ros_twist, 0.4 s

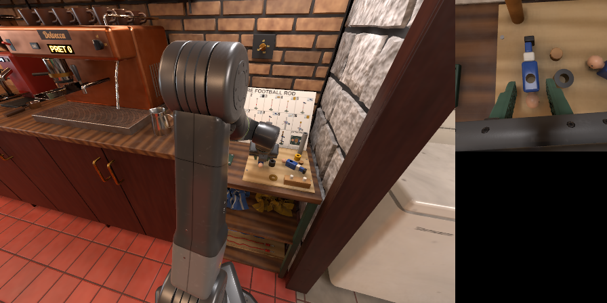R 454 -368 48, 48 -27 -84, -49 -87 0, 41. Base. Camera -86 -29 530, 77 -25 -59, -31 -95 0

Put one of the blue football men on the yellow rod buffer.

twist: {linear: {x: 0.018, y: -0.012, z: -0.045}, angular: {x: 0.00, y: 0.00, z: 0.00}}
gripper: {position: 0.041}
cmd_vel: {linear: {x: 0.000, y: 0.000}, angular: {z: 0.000}}
